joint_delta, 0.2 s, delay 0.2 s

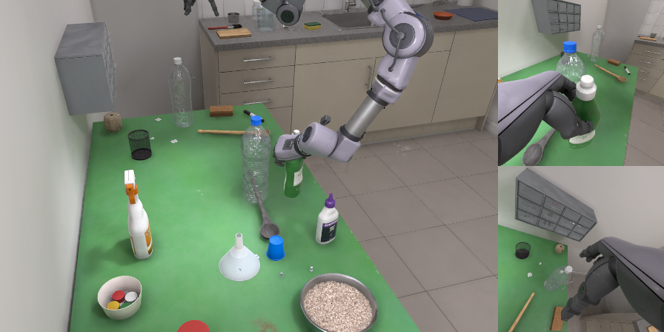R joints 15 17 124 -164 100 -171, 480 -203 510, 0 0 -100, 100 0 0, 96, tips 15 -12 123, 26 105 124, 5 106 125, -16 106 122, -40 102 103. L joints -56 30 82 -50 44 88, 53 290 223, -15 -59 -79, -97 26 -1, 39, tips 15 -20 124, 23 -72 126, 5 -74 126, -13 -73 122, -33 -68 109. Torso joints 752. Base. Camera -27 1379 891, 17 -82 -55, -98 -20 0

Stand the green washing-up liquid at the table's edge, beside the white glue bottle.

R500499500499499499500 L566394396389544456485t504468490i499517496m500511497r500505499l500500500 B500500500
